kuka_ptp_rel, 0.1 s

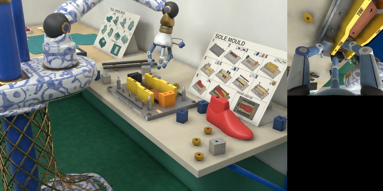R joints -26 65 -72 96 52 78 121, 466 -155 949, -25 -1 -97, -97 -1 25, 47, tips 0 -32 146, 27 15 147, -27 16 146. Torso joints 591. Base. Camera -417 -1486 1487, 47 79 -40, 85 -52 -1

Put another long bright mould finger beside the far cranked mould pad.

PTP_REL {A1 -0.06, A2 -0.14, A3 -0.08, A4 0.28, A5 -0.01, A6 -0.10, A7 -0.19}
GRIP(46.9)
SET_base({forward -5.2, left -18.7, turn_left -0.07})
